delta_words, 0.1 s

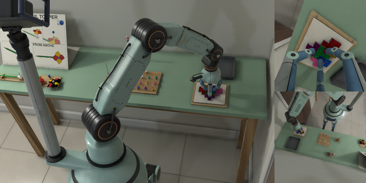R 202 1207 1085, 1 100 -1, 21 1 98, 32, tips 0 -25 147, 22 13 146, -20 11 146. Base. Camera 1239, -9 73 68, 99 12 0

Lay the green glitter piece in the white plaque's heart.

R up 5 open 1t500500500i501500501m499500500 B500500500
